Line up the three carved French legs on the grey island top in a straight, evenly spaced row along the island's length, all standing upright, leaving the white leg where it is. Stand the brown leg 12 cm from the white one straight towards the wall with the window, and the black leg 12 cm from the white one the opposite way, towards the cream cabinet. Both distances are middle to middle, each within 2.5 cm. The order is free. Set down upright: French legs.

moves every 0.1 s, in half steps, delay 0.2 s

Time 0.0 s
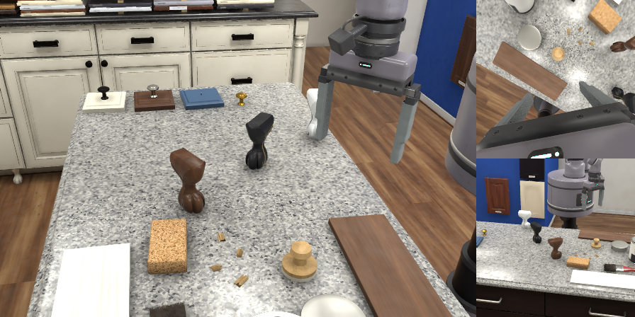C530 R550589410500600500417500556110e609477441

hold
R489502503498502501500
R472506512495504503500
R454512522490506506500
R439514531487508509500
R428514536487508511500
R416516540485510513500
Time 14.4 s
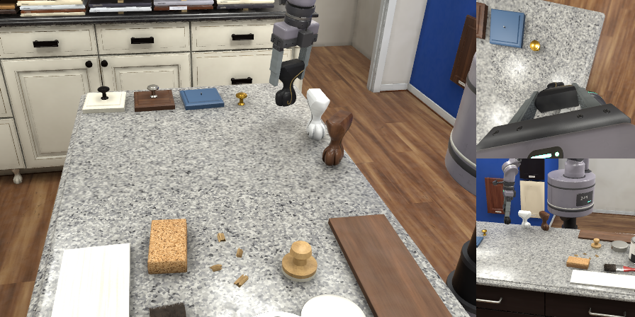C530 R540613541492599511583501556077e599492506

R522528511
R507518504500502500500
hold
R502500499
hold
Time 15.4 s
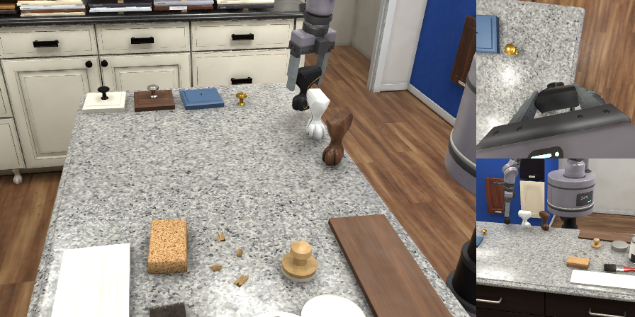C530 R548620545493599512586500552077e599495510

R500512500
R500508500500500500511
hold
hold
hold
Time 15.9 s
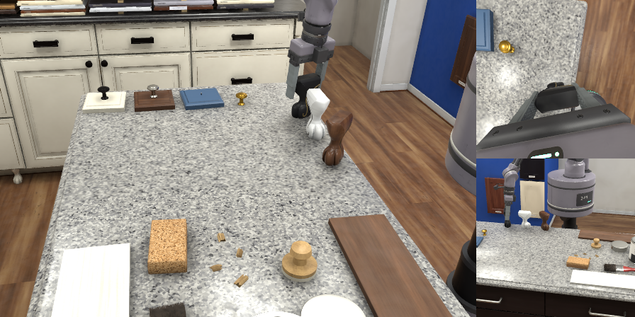C530 R548624545493599512586500552077e598497510

hold
hold
hold
hold
R500484498
R501466496
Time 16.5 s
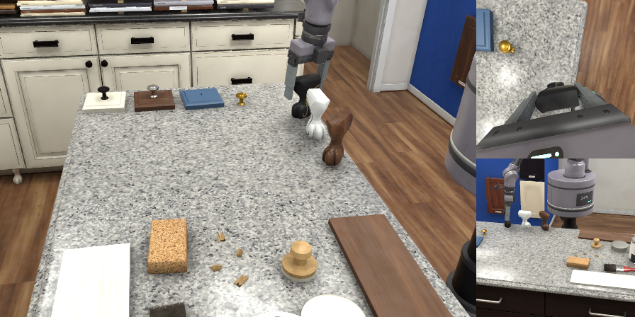C530 R548624545493599512586500552088e598497510

R503450495
R506438493
R506426493
R506420493
R504416491
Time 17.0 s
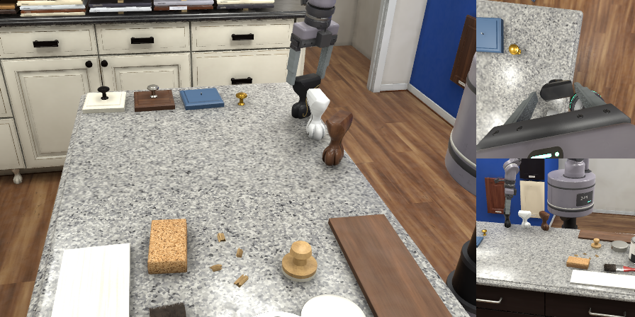C530 R549609544492599512586501552088e604486506

R504418491
R506434493
R505452497
R502474499
R500492500
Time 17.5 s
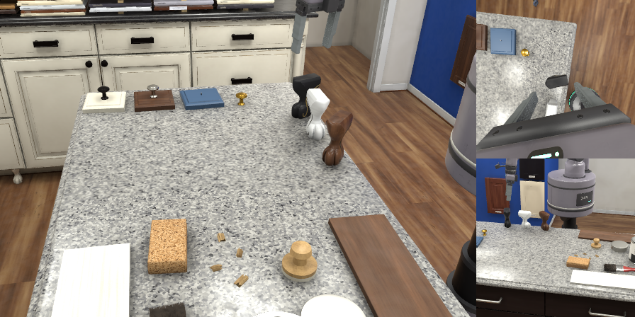C530 R550590542492599512586501552088e611476501

hold
hold
hold
hold
hold
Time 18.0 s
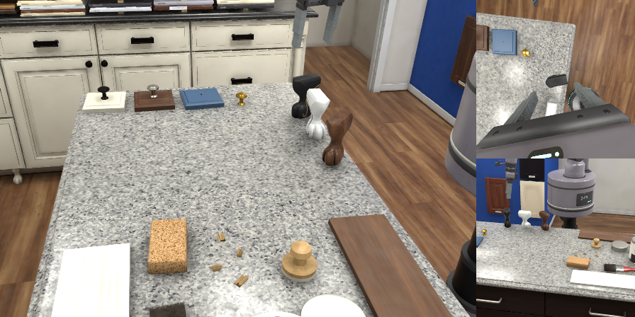C530 R550589542493599512586500552088e612476501

hold
hold
hold
hold
hold
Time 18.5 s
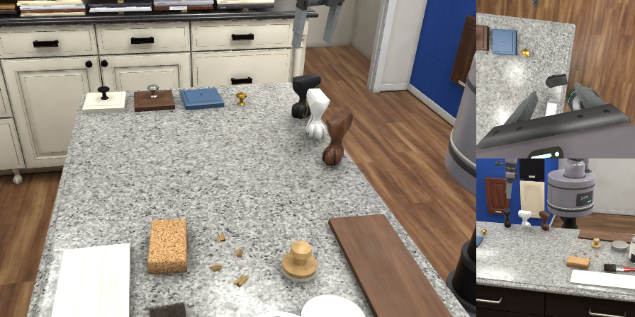C530 R550589542493599512586500552088e612476501

done
